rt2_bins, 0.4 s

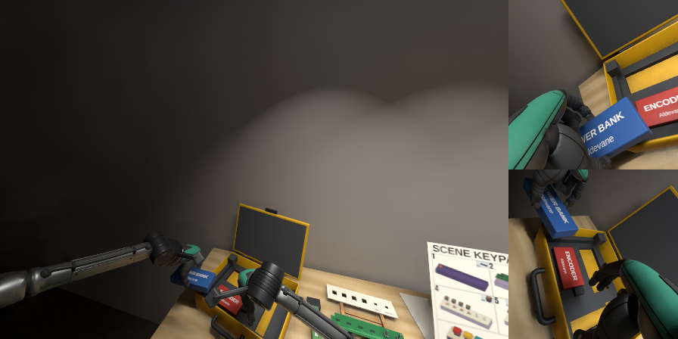R 459 -99 926, 1 0 -100, 100 0 1, 65, tips 15 7 124, 23 87 126, 6 87 125, -10 40 66, -22 40 59. L 604 56 918, 0 1 -100, -88 48 0, 35, tips 14 -12 124, 15 -80 125, 6 -45 63, -10 -43 56, -22 -42 51. Base. Camera 117 -23 1423, 93 -25 -28, -25 -97 1

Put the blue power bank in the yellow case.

0 128 128 128 128 128 128 82 128 128 128 128 128 128 128 128 128 128 128 128 128 128 128 128 128 128 128 128 128 202 128 128 128 128 128 128 128 128 128 128 128 128 128 128 128 129 126 117
